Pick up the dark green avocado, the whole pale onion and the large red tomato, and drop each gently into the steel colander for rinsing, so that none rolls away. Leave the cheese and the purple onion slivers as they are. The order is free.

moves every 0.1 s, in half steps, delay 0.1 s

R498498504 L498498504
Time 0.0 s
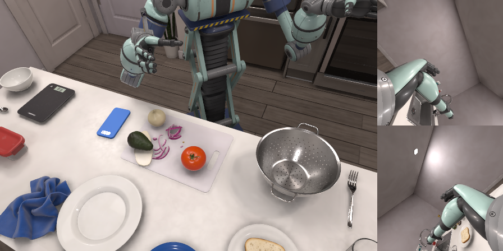C550 R474600398582484445443488419096t515488623i521606624m504606625r487607622e419680482 L618596425488483402401505512096t515512623i521394624m504394625r487393622e609680513

R498504504501500503500
R500518500502502505500
R502538496506504510500
R504558491514506518500
R508566488519508525500
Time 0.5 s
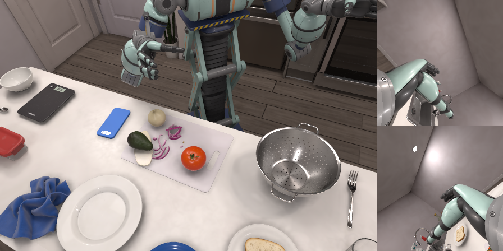C550 R475609397581495442442487419096t515488623i521606624m504606625r487607622e418681486 L618596425488483402401505512096t515512623i521394624m504394625r487393622e609679513

R508566488520508527500e487486485
R508562488519508529500e486482478
R505558489521510530500e491482469
R505554489521510530500e497480461
R507552490521510530500e499480455
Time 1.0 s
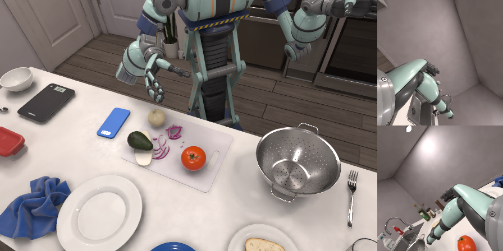C550 R478627392573528437439486422096t515488623i521606624m504606625r487607622e414677483 L618596425488483402401505512096t515512623i521394624m504394625r487393622e609679513

R507552490522510528500e504480451
R507552490522510528500e509482449
R510554489521508530500
R510554489521508530500
R508556488521510530500
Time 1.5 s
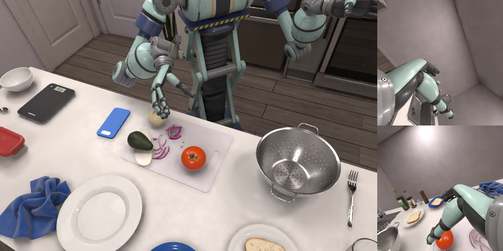C550 R480644389555559441436484425096t515488623i521606624m504606625r487607622e414673473 L618596425488483402401505512096t515512623i521394624m504394625r487393622e609679513

R509560486519510529500
R512568484520508527500e538498458
R515576483522508528500e541500460
R513578482516508523500e540508473
R512572484509504513500e531514491
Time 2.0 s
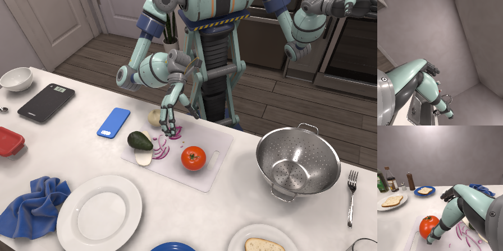C550 R482665384531581450433481428096t515488623i521606624m504606625r487607622e421673466 L618596425488483402401505512096t515512623i521394624m504394625r487393622e609679513

R508556488e524514501
R503534493e519508498
R501518498500500500500
hold
hold
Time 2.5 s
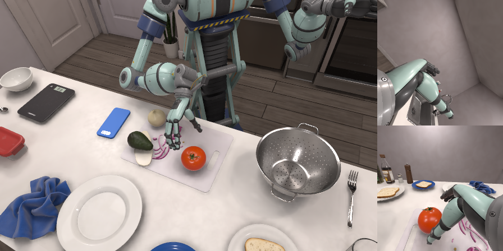C550 R484674381529582451434481428096t515488623i521606624m504606625r487607622e423675468 L618596425488483402401505512096t515512623i521394624m504394625r487393622e609680513

hold
hold
hold
R497496505
hold
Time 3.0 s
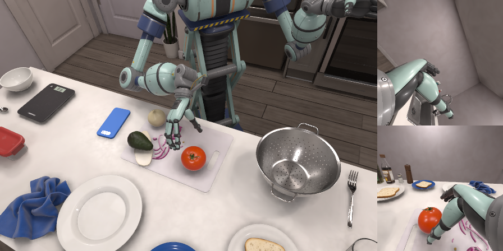C550 R484674381529582451434481428096t515488623i521606624m504606625r487607622e423675468 L618596425488483402401505512096t515512623i521394624m504394625r487393622e609680513

hold
hold
R499510493
R502526483
R508542475
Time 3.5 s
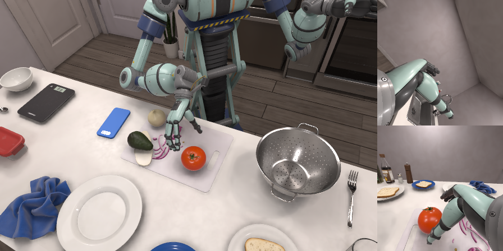C550 R484677379529582451434481428096t515488623i521606624m504606625r487607622e423675468 L618596425488483402401505512096t515512623i521394624m504394625r487393622e609680513

R512552470
R515548474
R514538480
R510524489e527502484
R504514495e519498485
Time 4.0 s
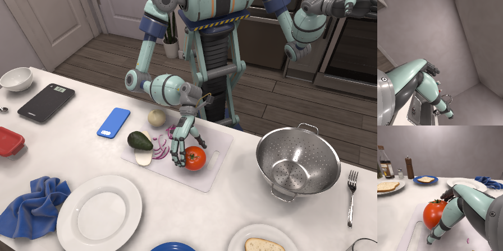C550 R488688372529582451434481428096t515488623i521606624m504606625r487607622e428678468 L618596425488483402401505512096t515512623i521394624m504394625r487393622e609679513

hold
hold
R499498502500502500500
hold
hold
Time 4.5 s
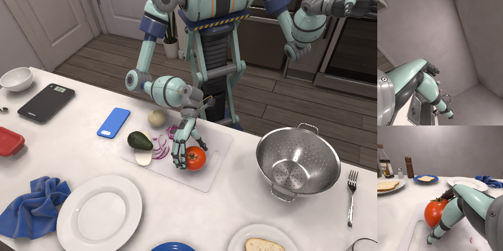C550 R488689372529582451433481428096t515488623i521606624m504606625r487607622e429678468 L618596425488483402401505512096t515512623i521394624m504394625r487393622e609679513

R497500501t500502501i500499501m500498500r500498500
R497502496t500505501i500495501m500495500r500495500
R497502496t500504501m500495500
R500500500t500504501i500494501m500495500r500495500
R499500502t500506500i500494500m500495500r500495500
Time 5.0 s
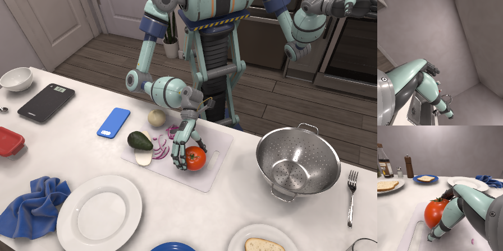C550 R488690371529582451433481428093t515493624i521600625m504601625r488601622e429678467 L618596425488483402401505512096t515512623i521394624m504394625r487393622e609679513

Rm500495500r500495500
Rt500504500i500496500m500495500r500495500
Rt500505500i500494500m500495500r500495500
Rt500507500i500494500m500495500r500495500
Rt500502500i500494500m500495500r500495500
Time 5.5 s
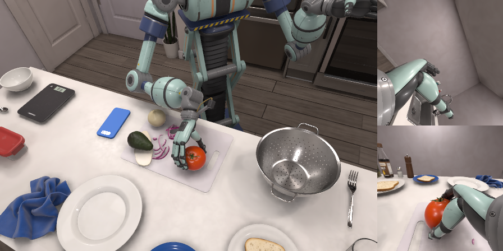C550 R488690370529582451433481428084t515496624i521595625m504596625r488593622e429678468 L618596425488483402401505512096t515512623i521394624m504394625r487393622e609679513

Ri500499500m500495500r500495500
Rr500495500
Rt500503501m500495501r500495500
Rm500495500r500495500
R499496502m500495500r500495500
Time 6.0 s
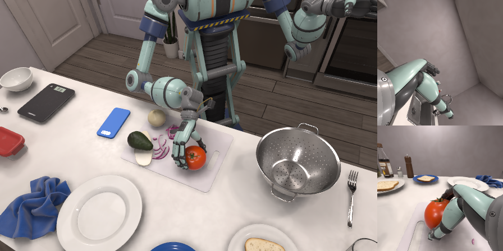C550 R488690370529582451433481428085t515494624i521594625m504594625r488589622e429678468 L618596425488483402401505512096t515512623i521394624m504394625r487393622e609679513

R501488503t500504501r500495500
R501478503t500504501m500495500r500495500
R505458503t500504501r500495500
R515442501m501495500
R534428499502500501500r500495500
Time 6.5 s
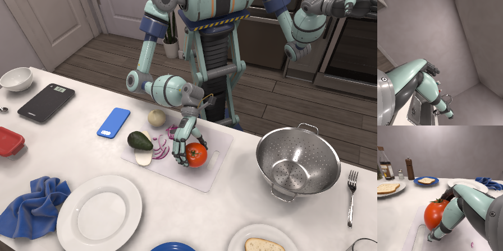C550 R490683370529582451433481428086t515492623i521594625m503592626r487587622e431677464 L618596425488483402401505512096t515512623i521394624m504394625r487393622e609679513

R551420496504500502500t500505501e567476435
R567422495506500501500m500495500e580470430
R577430493506500501500t500505501e594468434
R584440492506500501500r501495500e599466441
R588446492508500502500e603460447
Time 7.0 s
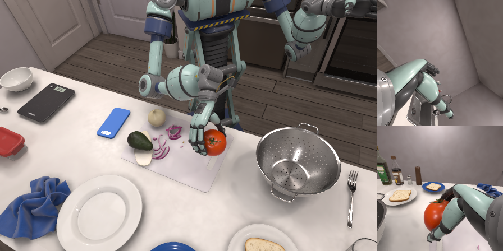C550 R509664368528585456433484427087t515491623i521594625m503591626r487586622e451670449 L618596425488483402401505512096t515512623i521394624m504394625r487393622e609679513

R593454491508500502500e604456455
R596458491508500502500r501500500e604452464 L500498504
R596464491508500502500e602448472
R596468491507498499500e600444477
R597476493507498499500t500510502i500495501m501499499r500500499e597444487
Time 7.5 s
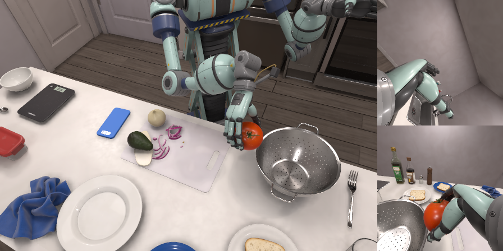C550 R536654364527589463434489426087t515491623i521594625m503591626r487587622e478658440 L618596425488483402401505512096t515512623i521394624m504394625r487393622e609680513

R597482491506500501500t500517503i500491501m501497499r500499500e597438493
R599488492504500500500t500523503i500489501m501494499r500498500e589428494
R594498494504500500500t500523502i500489500e574420494
R568510497r500498500e554432495
R538516499e534456499
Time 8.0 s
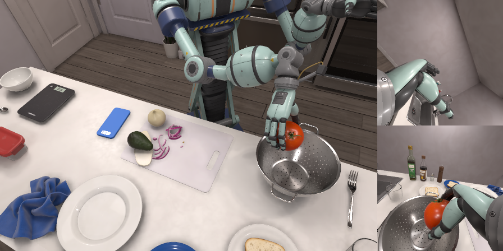C550 R562654362526591468434493426082t515495624i521592625m504593625r487589622e498641438 L618597425488483402401505512096t515512623i521394624m504394625r487393622e609679513

R515514501e521472499
R501508503e512480497
hold
hold
hold
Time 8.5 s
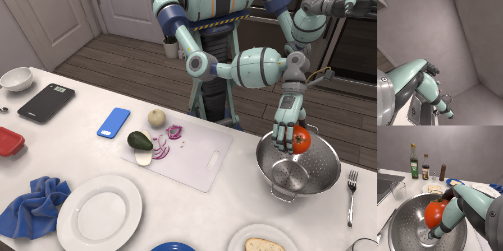C550 R564656361527591468434493426082t515496624i521592625m504593625r487589622e498639437 L618596425488483402401505512096t515512623i521394624m504394625r487393622e609680513

R497496505
R497498505
R497508505e511486501
R497524505e505488498
R496548503e502490496
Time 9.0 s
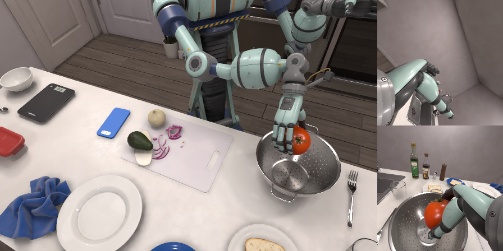C550 R564659361526591468434493426082t515496624i521592625m504593625r487589622e497639437 L618596425488483402401505512096t515512623i521394624m504394625r487393622e609680513

R497568505e503496499
R496572505e507502503
R495570506e517512510
R495558506e520514514
R497542507500500500500e522502510
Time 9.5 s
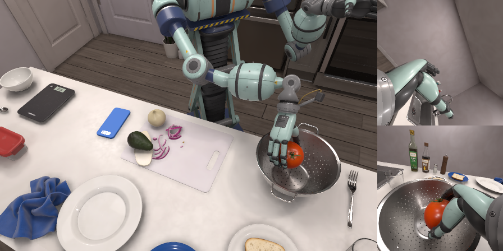C550 R564679361526591467434493426081t515496624i521592625m504593625r487589622e494644438 L618596425488483402401505512096t515512623i521394624m504394625r487393622e609679513

R497526507e522490504
R497512505e522486504
R497502505e524488505
hold
hold
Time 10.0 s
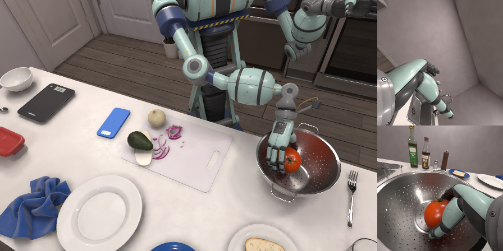C550 R564684361526591467433493426081t515496624i521592625m504593625r487589622e494644437 L618596425488483402401505512096t515512623i521394624m504394625r487393622e609680513

R496496505
Rt501520502r500498500
Rt500513502i499495502m500498500r500503500
R497492505t500501501i500505501m500507500r500511501
Rt500493499i500512499m500512500r500513500
R497490505t501491498i500511498m500511500r500511499
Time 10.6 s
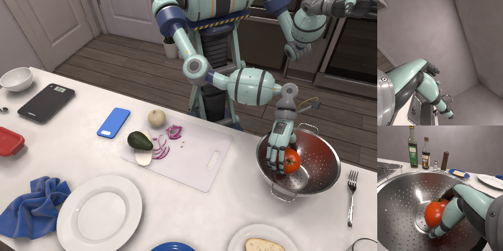C550 R564683361526591467433493426089t515495625i521598626m504600626r487599623e494644437 L618596425488483402401505512096t515512623i521394624m504394625r487393622e609680513

R497482507r500508499
R494468508
R489444510498498499500t500499500
R481422513497498501500
R470412517497498501500e480468482
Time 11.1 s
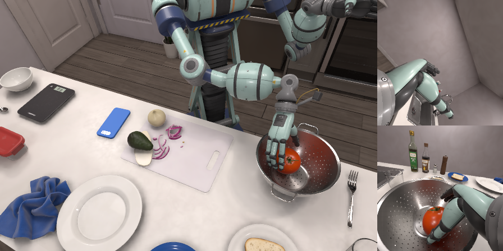C550 R562672362526590466434491425096t515487623i521606624m504607626r487607622e490641435 L618596425488483402401505512096t515512623i521394624m504394625r487393622e609680513

R460406523497496501500e468468478
R446412525497496501500e457476479
R433422528497496501500e447482481
R424434530497496501500
R416446533497494501500
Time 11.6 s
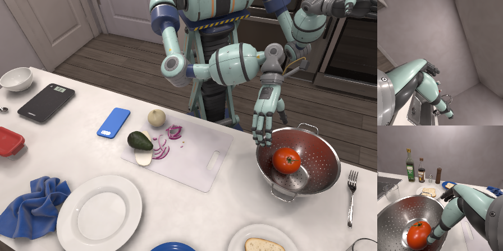C550 R548651368527589464437489423096t515488623i521606624m504607626r487607622e477636429 L618596425488483402401505512096t515512623i521394624m504394625r487393622e609680513

R407460535497494501500
R403470535496496503500
R399480534496496503500e408502507
R399490534497494501500
R397496535497494501500
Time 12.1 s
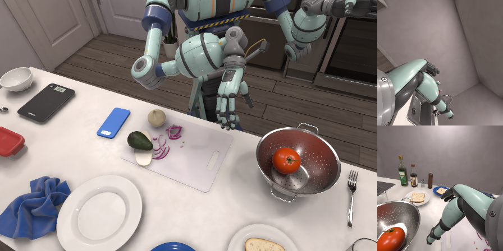C550 R520642377529588462441484421096t515488623i521606624m504607626r487607622e445637430 L618596425487483402401505512096t515512623i521394624m504394625r487393622e609680513

R397502535496494503500
R397506535496494503500
R398510533496494500500e394494549
R400516532496494500500e394486558
R400520532497496501500e399482567
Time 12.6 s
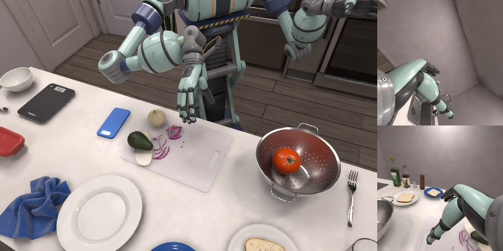C550 R492644386530586459446480418096t515488623i521606624m504607626r487607622e413636444 L618596425487483402401505512096t515512623i521394624m504394625r487393622e609680513

R398522531497496501500e400472578
R398526531496496500500e402454588
R400528532496496500500e415430590
R400530532496496503500
R400532532496496503500
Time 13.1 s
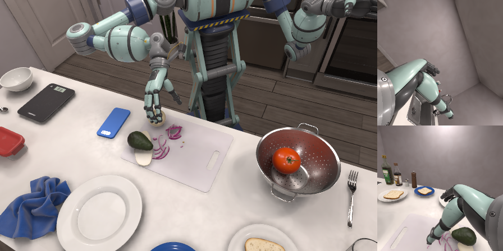C550 R465652394531585457450476417096t515488623i521606624m504607626r487607622e385616472 L618596425488483402401505512096t515512623i521394624m504394625r487393622e609680513

R401536530496496500500
R400538527496496500500
R403542526497496501500
R407546526
R413550525498498499500
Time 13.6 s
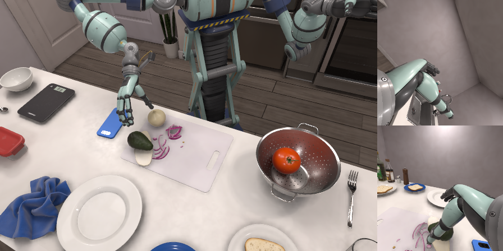C550 R439664401532584456453473416096t515488623i521606624m504607626r487607622e380590494 L618596425488483402401505512096t515512623i521394624m504394625r487393622e609680513

R429546519
R449540513499498502500
R472526507
R491514505
hold
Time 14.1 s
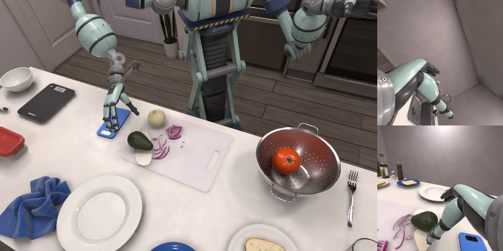C550 R427673403532583456455473415096t515488623i521606624m504607626r487607622e380590498 L618596425488483402401505512096t515512623i521394624m504394625r487393622e609680513

R498500504
hold
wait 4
R498502504
hold
hold
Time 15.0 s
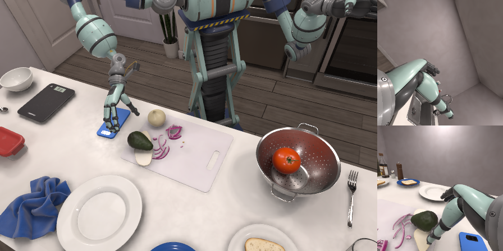C550 R427673403532584456455473415096t515488623i521606624m504607626r487607622e379590497 L618596425488483402401505512096t515512623i521394624m504394625r487393622e609680513

hold
R501514498t500503501i500492502m500496500r500496500
R507530490t500504501i500490501m500495499r500495500
R514546480500502500500t500505501i500492501m500495500r500495500
R517554475t500504501i500495500m500495500r500495500
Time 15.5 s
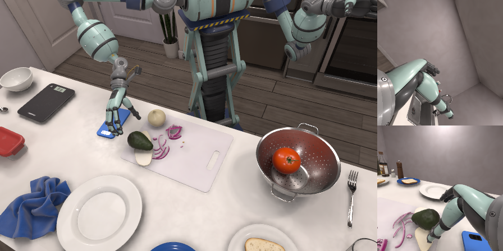C550 R429679400532584455454473416092t515492624i521596625m504602625r487602622e379596492 L618596426488483402401505512096t515512623i521394624m504394625r487393622e609680513

R518552477t500506500i500495500m500495500r500495500
R514540485i500495500m500495500r500495500
R509526491t500504500i500495500m500495500r500495500
R504514495t500504500i500495500m500495500r500495500
R500506500t500505500i500495500m500495500r500495500
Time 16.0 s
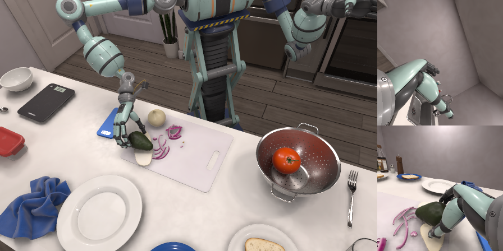C550 R433689395532584455454473416080t515498624i521590625m504595625r487595622e380605485 L618596425488483402401505512096t515512623i521394624m504394625r487393622e609680513

Ri500495500m500495500r500495500
Rt500504500i500495500m500495500r500495500
Rt499505500i501500500m500495500r500495500
Ri500501500m500495500r500495500
Rt500504500i500502500m500495500r500495500
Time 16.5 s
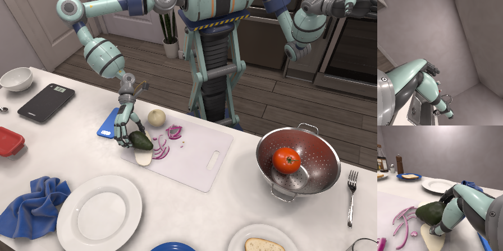C550 R433689395532584455454473416066t515505624i521585625m504587625r487587622e380606484 L618596425488483402401505512096t515512623i521394624m504394625r487393622e609680513

Rt500504500m500495500r500495500
Rt500504500m500495500r500495500
Rt500501500i500499500m500499500
Rt500507500i500495500m500499500
Rt501514499i500492500m500497499
Rt501518499i500491500m500495499
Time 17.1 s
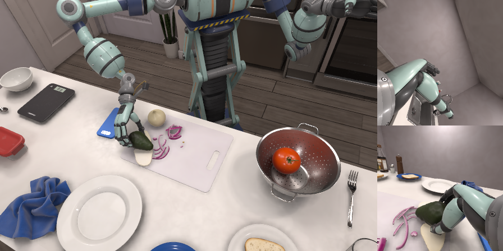C550 R433689395532584455454473416060t515509624i521585625m504584625r487580622e380606484 L618596425488483402401505512096t515512623i521394624m504394625r487393622e609680513

R498498504m500494499
R501492503t501517498i499489499m500492499r500497500
R502480501i499488499m500491499
R510462498r500497500
R524448496
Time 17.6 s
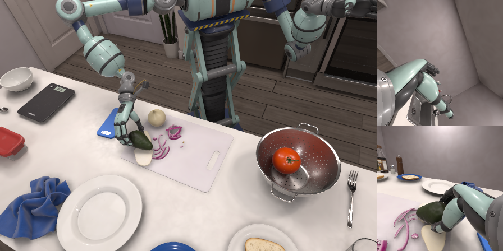C550 R434687394532584456454473416056t515512624i521583625m504582625r487578622e380605484 L618596425488483402401505512096t515512623i521394624m504394625r487393622e609680513

R545440489500498500500
R565436480501496498500
R579442474502496496500
R586452473502496496500
R592458471500494496500
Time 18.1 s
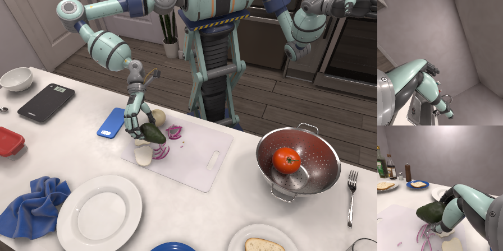C550 R453670388534584458455475414055t515512624i520582625m504581625r487577622e382611478 L618596425488483402401505512096t515512623i521394624m504394625r487393622e609680513

R593460469500494496500
R594464470502492496500
R594468470500492496500t500517498m501494499
R594472470501492494500
R594476470503492495500e583554416
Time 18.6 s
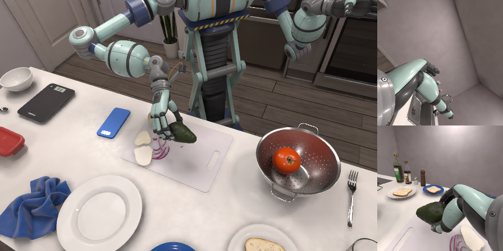C550 R480661379541583462461479411055t514512624i520582625m504581625r487577622e395628460 L618596425488483402401505512096t515512623i521394624m504394625r487393622e609680513

R595476468503492495500e587546420
R597476469501492494500e595538423
R597480469501492494500e596530431
R597482469503492495500
R596482471503492495500
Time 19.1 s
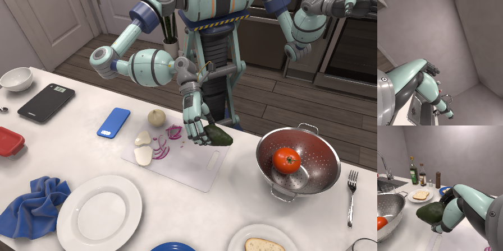C550 R508656369548582468467483407055t514512624i521582625m504581625r487577622e416636442 L618596425488483402401505512096t515512623i521394624m504394625r487393622e609680513

R596484471501492494500
R597486469500494496500
R597490469502494496500e606500460
R599490470503492495500e608494465
R597490469501494494500t503517498i500491499m500494499e609494472
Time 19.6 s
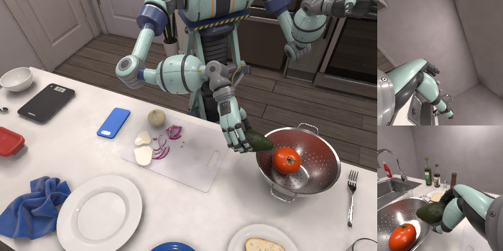C550 R536653360553581475474487404055t514512624i521582625m504581625r487577622e442637431 L618596425488483402401505512096t515512623i521394624m504394625r487393622e609679513

R596496471500496496500
R597498469500494496500
R594502470500496496500
R591508473500498496500
R570514478499498497500
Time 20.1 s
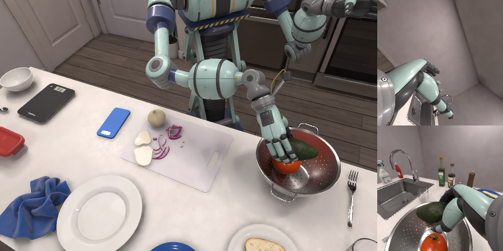C550 R564654350557579479478490403055t515512624i521582625m504581625r487577622e469635428 L618596425488483402401505512096t515512623i521394624m504394625r487393622e609680513

R546516487
R520512494
R504506502
R496502505
hold
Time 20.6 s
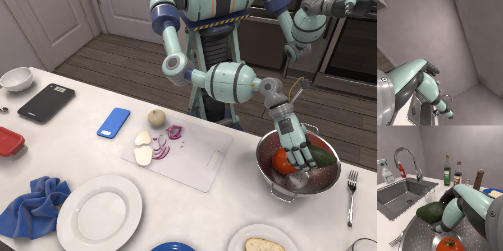C550 R571657348557579478478489403055t515512624i521582625m504581625r487577622e478635429 L618596425488483402401505512096t515512623i521394624m504394625r487393622e609680513

hold
hold
R498510504
R498526504e529502505
R498544504e527508509
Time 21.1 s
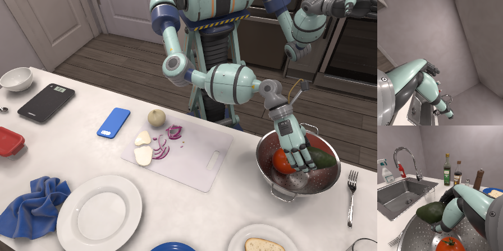C550 R571661348557579478478489403055t515512624i521582625m504581625r487577622e478636430 L618596425488483402401505512096t515512623i521394624m504394625r487393622e609680513

R496556503500502500500t500516498
R497556505
R499544506
R497528505
R497514507
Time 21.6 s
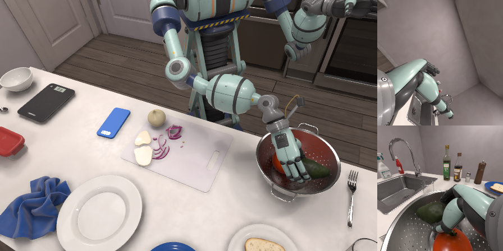C550 R571674347557579478477490403055t514512624i521582625m504581625r487577622e479642432 L618597425488483402401505512096t515512623i521394624m504394625r487393622e609680513

R497504507
hold
hold
Rt502516498
hold
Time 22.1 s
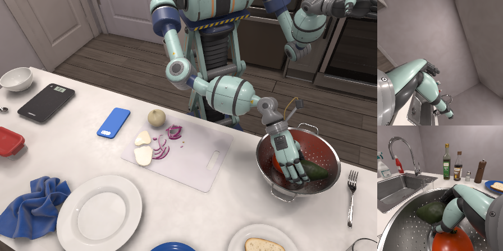C550 R571675347557579478477489403055t514512624i521582625m504581625r487577622e479642432 L618596425488483402401505512096t515512623i521394624m504394625r487393622e609680513

hold
R497494505
hold
hold
hold
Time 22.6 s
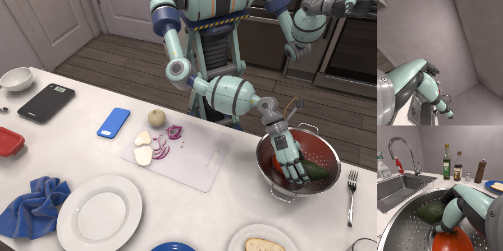C550 R571675347557579478477489403055t514512624i521582625m504581625r487577622e479642432 L618596425488483402401505512096t515512623i521394624m504394625r487393622e609680513

Rt501508500i500495500m500497500
R497494505t501500500i500499500m500499500
Rt500499500i500501500m500501500r500501500
R497490505i500501500
R496482509t500501500i500501500m500501500r500502500
R490470511500498500500t500499500i500502500m500501500r500502500
